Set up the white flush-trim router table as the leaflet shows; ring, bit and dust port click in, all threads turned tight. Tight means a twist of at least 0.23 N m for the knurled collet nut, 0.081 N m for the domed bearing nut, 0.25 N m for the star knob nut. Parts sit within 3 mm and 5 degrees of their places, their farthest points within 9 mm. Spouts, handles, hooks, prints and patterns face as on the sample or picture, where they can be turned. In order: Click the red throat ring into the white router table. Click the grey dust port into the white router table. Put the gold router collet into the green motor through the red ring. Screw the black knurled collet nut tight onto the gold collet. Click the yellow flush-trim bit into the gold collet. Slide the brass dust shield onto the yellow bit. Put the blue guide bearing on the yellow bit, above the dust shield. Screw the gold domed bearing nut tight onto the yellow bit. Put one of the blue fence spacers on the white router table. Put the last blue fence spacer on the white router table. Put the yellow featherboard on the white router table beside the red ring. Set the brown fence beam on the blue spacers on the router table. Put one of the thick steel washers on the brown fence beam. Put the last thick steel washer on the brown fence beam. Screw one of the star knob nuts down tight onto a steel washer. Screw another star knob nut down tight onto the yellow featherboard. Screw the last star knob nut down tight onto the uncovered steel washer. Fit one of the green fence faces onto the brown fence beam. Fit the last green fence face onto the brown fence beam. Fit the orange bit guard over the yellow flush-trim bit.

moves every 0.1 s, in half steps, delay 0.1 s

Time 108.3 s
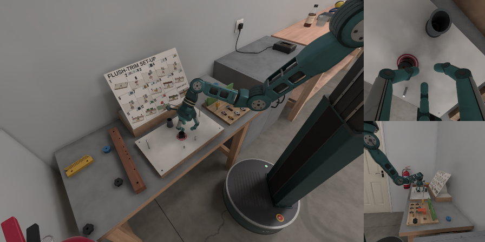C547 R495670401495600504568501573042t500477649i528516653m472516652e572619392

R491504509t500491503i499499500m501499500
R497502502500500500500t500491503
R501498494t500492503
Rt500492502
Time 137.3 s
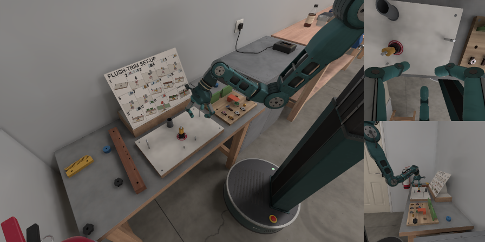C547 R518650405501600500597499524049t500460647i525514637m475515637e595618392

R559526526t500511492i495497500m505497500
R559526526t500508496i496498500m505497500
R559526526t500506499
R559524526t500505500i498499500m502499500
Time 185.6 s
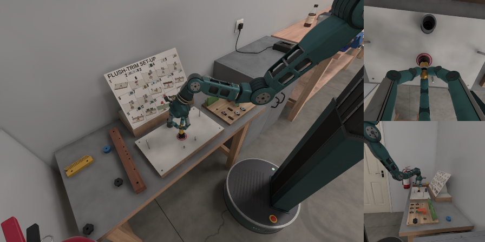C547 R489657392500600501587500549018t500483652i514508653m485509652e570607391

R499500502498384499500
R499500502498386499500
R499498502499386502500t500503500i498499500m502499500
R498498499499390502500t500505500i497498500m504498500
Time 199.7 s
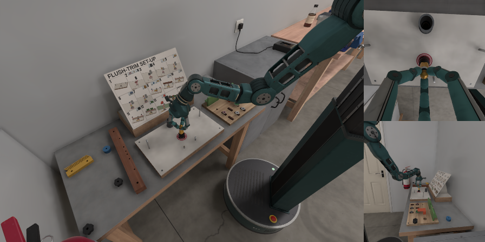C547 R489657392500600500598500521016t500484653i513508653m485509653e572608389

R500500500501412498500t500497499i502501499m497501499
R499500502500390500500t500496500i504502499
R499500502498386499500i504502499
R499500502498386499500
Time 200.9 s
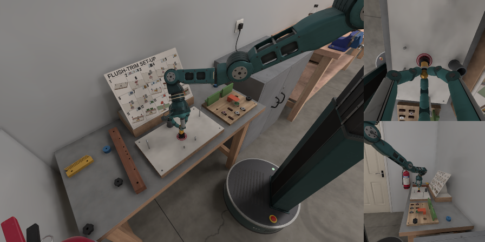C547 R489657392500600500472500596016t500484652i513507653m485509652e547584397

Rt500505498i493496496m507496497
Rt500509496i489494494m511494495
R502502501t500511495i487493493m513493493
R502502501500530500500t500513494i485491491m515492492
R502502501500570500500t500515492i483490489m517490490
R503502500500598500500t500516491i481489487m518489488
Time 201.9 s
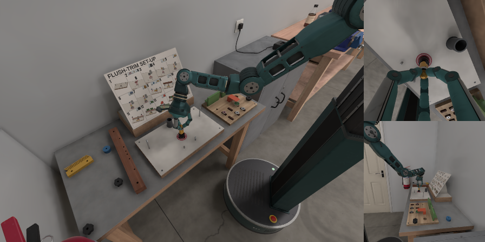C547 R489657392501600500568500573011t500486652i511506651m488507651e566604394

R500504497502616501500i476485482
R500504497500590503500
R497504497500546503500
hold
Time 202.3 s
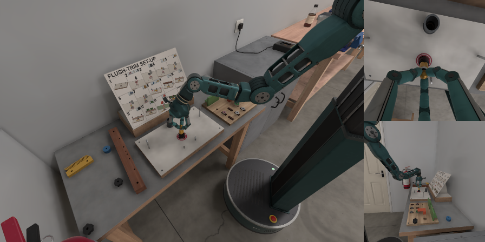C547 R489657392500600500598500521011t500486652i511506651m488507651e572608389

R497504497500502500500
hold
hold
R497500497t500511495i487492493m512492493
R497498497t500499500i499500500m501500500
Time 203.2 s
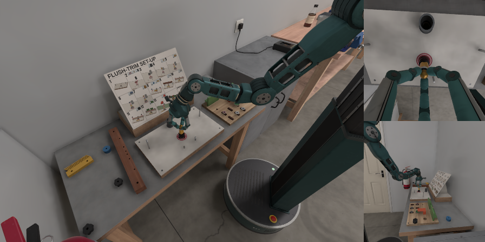C547 R489657392500600500597500525016t500484652i514508652m486508652e571607390

R499500502500390500500t500498500m499501500
R499500502499386502500
R499500502499386502500
R497498500497388500500t500501501i499500501m500500501
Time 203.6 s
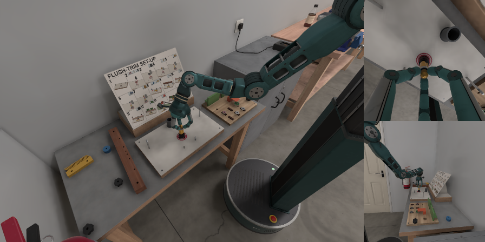C547 R489657392500600501551499586019t500482652i514508652m484509651e562600395

R498498499498392499500t500503501i498499501m502499501
R498498499500398500500t500504501i497498501
R500500500500428500500t500505500i496498500m504498500
Rt500501500i498499500m502499500
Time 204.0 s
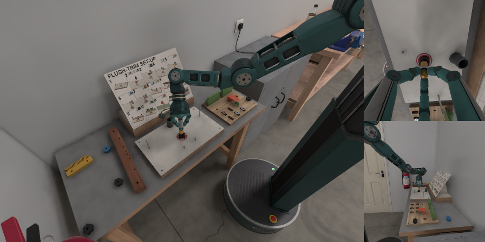C547 R489657392500600500475500597015t500484653i513507653m485508653e548586397

R502500501500494500500t500507496i492495495m509495495
R502500501500500500500t500515491i481489487m518489488
Rt500523486i473484479m526485480
Rt500522487m525485482
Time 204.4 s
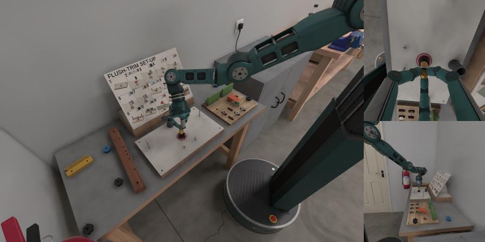C547 R489657392500600500472500596011t500486652i511506652m488507651e548585397

Ri474485481
R501500498
R500500500500528500500i475485481m524486483
R500500500500570500500
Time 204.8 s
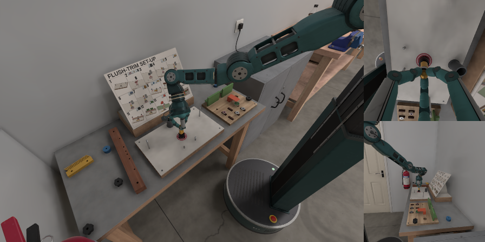C547 R489657392500600500479500598011t500486652i511506652m488507651e549586397

R500500500500598500500
R501502498500610500500
R501502498500614500500
R501502498502614501500
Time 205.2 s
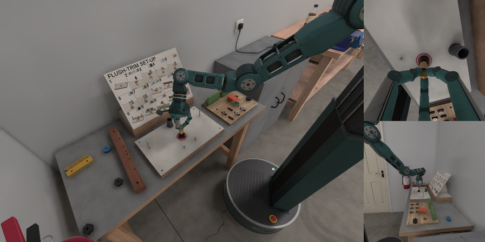C547 R489657392501600500552500585011t500486652i511506652m488507651e563601395

R500504497502614501500
R500504497500616500500
R498502499499590502500
R497502497502546501500
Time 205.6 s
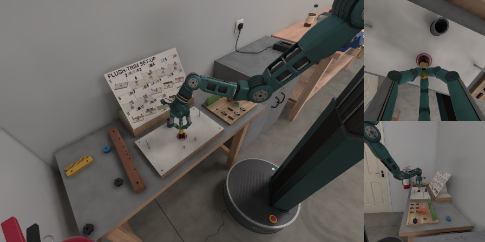C547 R489657392500600499597500525011t500486652i511506652m488507651e571608390

hold
hold
R497502497500498500500
hold
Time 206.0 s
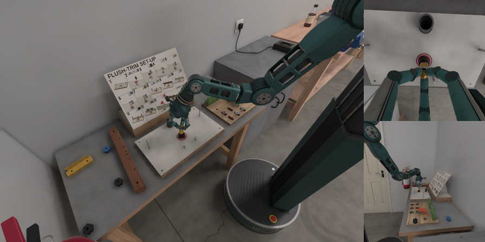C547 R489657392500600500598500519011t500486652i511506652m488507651e572608389

hold
hold
hold
R497500497t500514492i483489489m516490490
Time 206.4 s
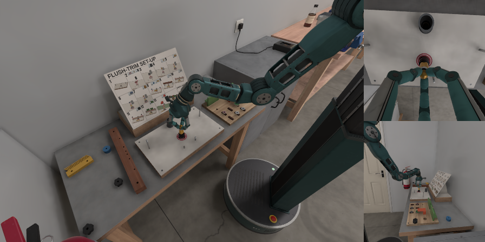C547 R489657392499600500598501519011t500486652i511506652m488507651e572608389

R497498497t500503498i496497498m504498498
Rt500499500i501500500m499500500
R498498499501492498500t500499500m499501500
R498498499501454498500t500498500i501500500m499501500
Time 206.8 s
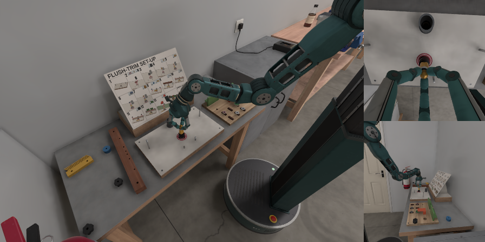C547 R489657392500600500598500521015t500484652i513508652m486508652e572608389

R498500499501412498500t500498499i501501499m498501499
R499500502500390500500t500497500i501501499
R499500502498386499500t500498500m499500500
R499500502498384499500
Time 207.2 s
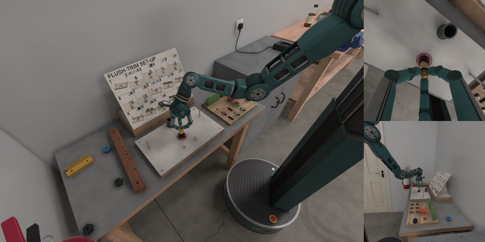C547 R489657392500600501560499580019t500481652i515508652m484509651e565603394

R499500502497386500500t500502501i499499501m499500502
R498500499499392502500t500504501i497498501m502499502
R498498499500400500500m503498501
R500498500500428500500t500506500i495497500m505497500
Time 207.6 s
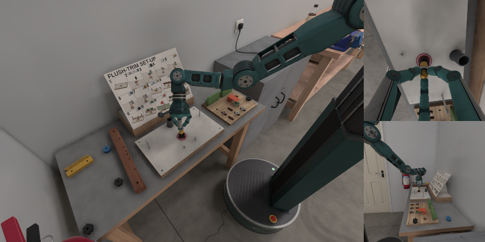C547 R489657392500600500486499599016t500484653i513508653m485509653e551589397

R500498500498468499500t500502499i498499499m503499499
Rt500510494i488493492m513492492
Rt500518489i478487484m523487484
Rt500523486i473484479m528484479
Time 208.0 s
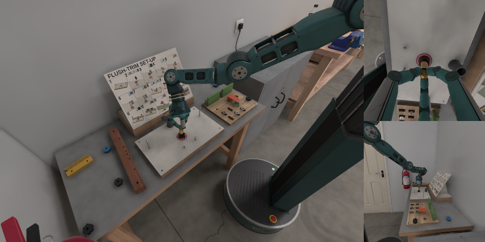C547 R489657392500600500472500596012t500486652i511507652m487507652e547584397

Rt500522487i474485480m526485481
R501498498i474485481
R500500500502528501500
R500500500502570501500
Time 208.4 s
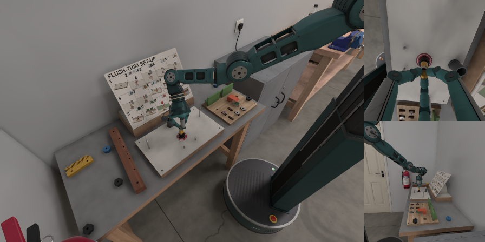C547 R489657392500600501486500599011t500486652i510506651m488507652e549586397

R502500501500598500500
R501500498499610502500
R501502498500614500500
R501502498500614500500
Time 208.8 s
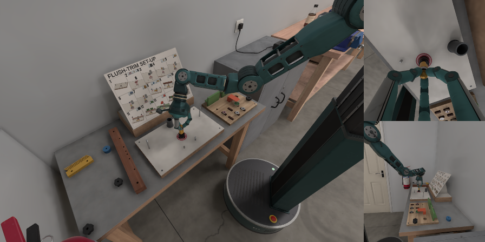C547 R489657392501600500561500580011t500486652i511506652m488507652e563601395

R500502497500614500500
R500502500500616500500
R501502498500590500500
R501502496500546503500
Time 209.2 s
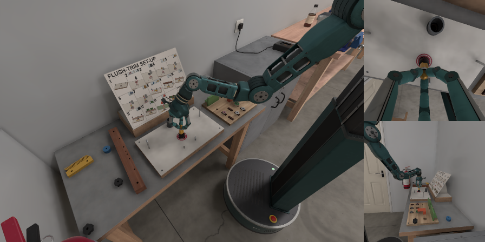C547 R489657392500600500597500526011t500486652i510506651m487508652e571608390

R498502496502514501500
hold
hold
R497502497t500511495i487492492m514492492
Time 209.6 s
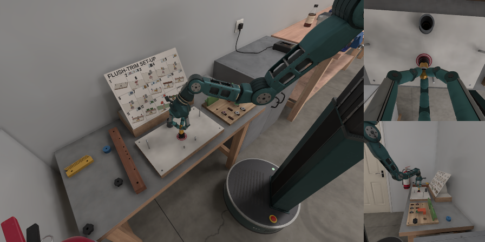C547 R489657392499600500598500521011t500486652i510506652m487507652e572608389

R497500497t500499500i499500500m501500500
Ri501500500m499500500
Rt500499500i501501500m499501500
Rt500498499i501501499m499501499
Rt500497500i501501499m499501499
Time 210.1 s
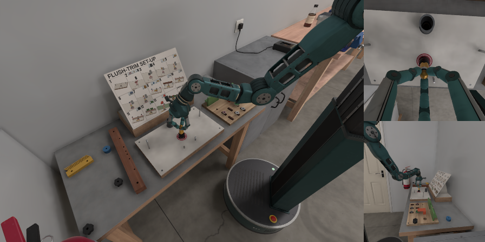C547 R489657392499600500598501520017t500483652i513508652m485509653e572608389

Rt500494500i507504499m494503499
Ri508505500m495503500
Rt500496500
Ri503502501
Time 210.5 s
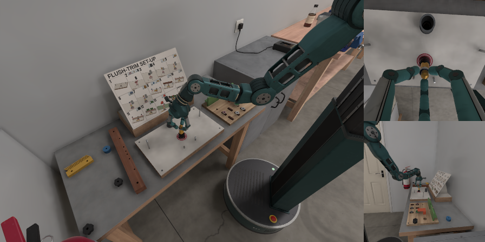C547 R489657392500600500598500520029t500478652i520511652m480511652e572608389

R502488501i500500501
R502472501t500497500i501501500m498501500
R507458514500504500500t500492500i506503500m493504500
R519452534500506500500t500490501i508505500m491505501
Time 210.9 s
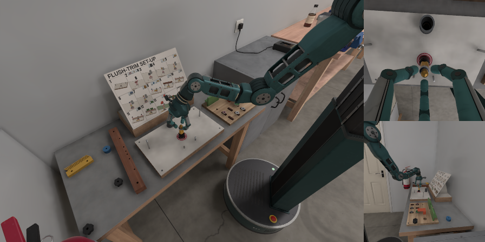C547 R489654392500600500598500520033t500475652i522512652m479512652e571608389

R532462561498510499500t500492500
R544480584498514499500t500496500m496502500
R553494596500516500500
R553496599500514500500
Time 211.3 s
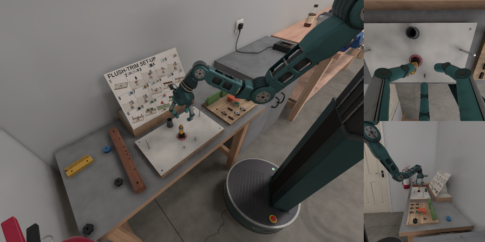C547 R498647408499600500599501510051t500466652i529517653m471517652e577610395

R553496599501516498500
R551498598501518498500
R551500598501518498500
R551500598501516498500
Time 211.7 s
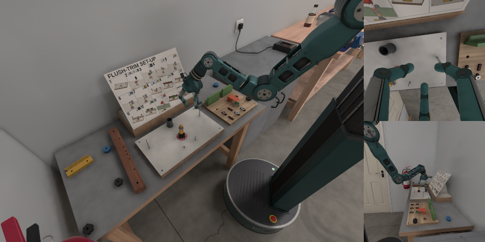C547 R509647429500600500600500498052t500466652i529517653m471517652e582612402

R551500598500516500500
R551500598500516500500
R551502598501516498500
R551504598501516498500
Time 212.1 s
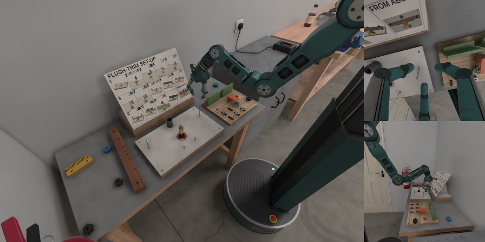C547 R519647447500600500599500488052t500466652i529517653m471517652e586612409

R553504596500516500500
R553506596500516500500
R551508598501516498500
R551506598501516498500
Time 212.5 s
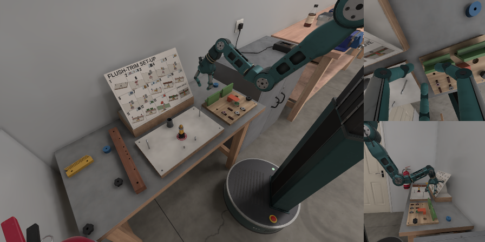C547 R530648468500600499597500476052t500466652i529517653m471517652e589609418

R551506598503518500500
R551508598502518501500
R551508598500516500500
R551506598500516500500
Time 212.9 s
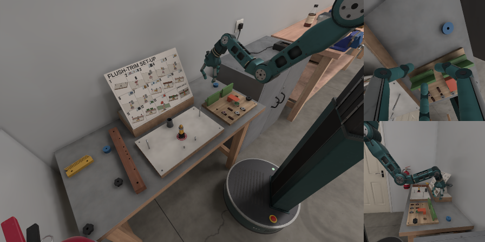C547 R542650491500600499593500463052t500466652i529517653m471517652e591604429

R548506592503516500500
R546506585503514500500
R537506568501510498500
R527502549500508500500
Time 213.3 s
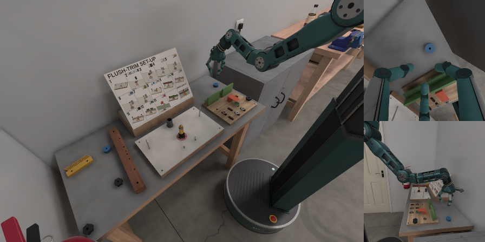C547 R552651509500600499589500454052t500466652i529517653m471517652e593596440

R514502527
R505500509
hold
hold
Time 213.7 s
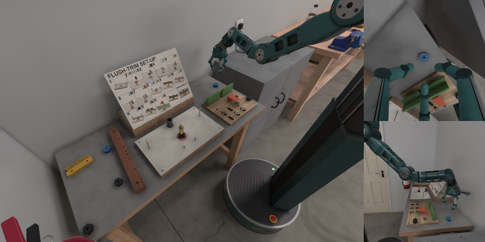C547 R554651513500600500588500452052t500466652i529517653m471517652e593594443

hold
R500500500
R500502500
R500512500e500514500
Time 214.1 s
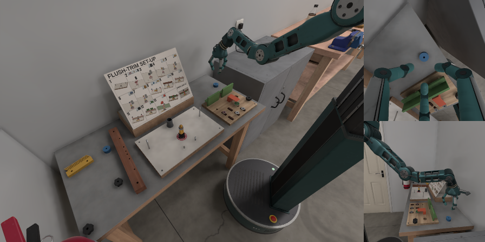C547 R554652513500600500588500452052t500466652i529517653m471517652e593594443

R500528500e498530499
R500544500e498542499
R499552502e498544499
R500556500e498546499
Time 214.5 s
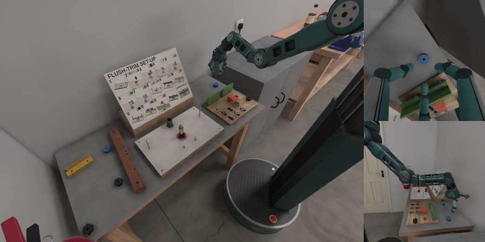C547 R554662513500600500588500452052t500466652i529517653m471517652e593602443

R500548500e500546497
R500544500e500546497
R500538500e498546499
R500526500e500542497
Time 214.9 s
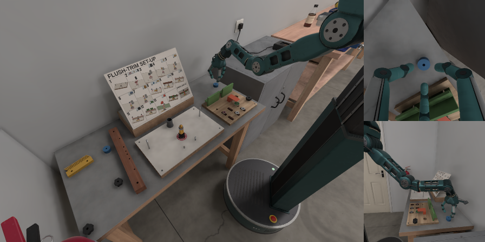C547 R554671513500600500588500452052t500466652i529517653m471517652e593611443

Re500522497
hold
R500500500
hold
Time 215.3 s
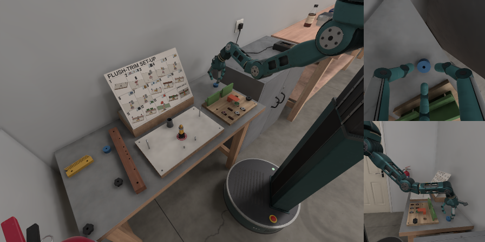C547 R554671513500600500588500452052t500466652i529517653m471517652e593614443

hold
R498506499
R498512499501502498500
hold
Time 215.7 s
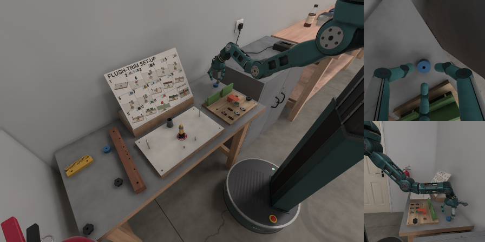C547 R554672513500600500588500452052t500466652i529517653m471517652e593614443

R500504500
hold
hold
R500510500
R500522500
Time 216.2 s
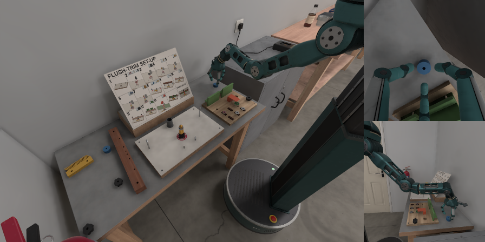C547 R554673513501600500587500451052t500466652i529517653m471517652e593614443

R500532500
R500534500500500503500
R500530500
R500522500
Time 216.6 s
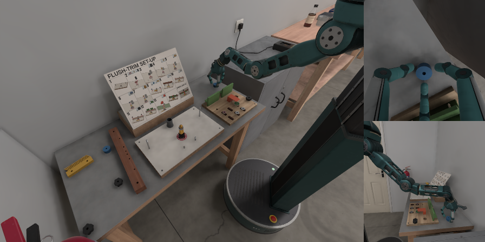C547 R554680513499600500587501451052t500466652i529517653m471517652e593614443

R500512500
hold
hold
Rt500502500i497498500m502499500
Rt500505500i495497500m504498500
